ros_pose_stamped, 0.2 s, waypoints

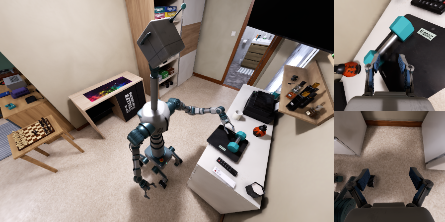R 247 -362 447, 73 6 -68, 9 -100 0, 96. L 583 413 911, 76 -28 -59, -63 -56 -54, 48. Base. Camera 480 -432 1789, -43 56 -71, 79 61 0
right_pose: {position: {x: 0.2470, y: -0.3624, z: 0.4471}, orientation: {x: -0.915, y: -0.042, z: -0.400, w: 0.016}}
right_gripper: {position: 0.0960}
left_pose: {position: {x: 0.5833, y: 0.4127, z: 0.9108}, orientation: {x: -0.762, y: 0.462, z: -0.447, w: 0.085}}
left_gripper: {position: 0.0482}
base: {forward: 0.0000, left: 0.0000, turn_left: 0.000}

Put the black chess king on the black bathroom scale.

right_pose: {position: {x: 0.2464, y: -0.3619, z: 0.4476}, orientation: {x: -0.916, y: -0.041, z: -0.399, w: 0.017}}
left_pose: {position: {x: 0.5678, y: 0.4080, z: 0.9130}, orientation: {x: -0.826, y: 0.333, z: -0.451, w: 0.061}}
base: {forward: 0.0003, left: -0.0005, turn_left: -0.001}
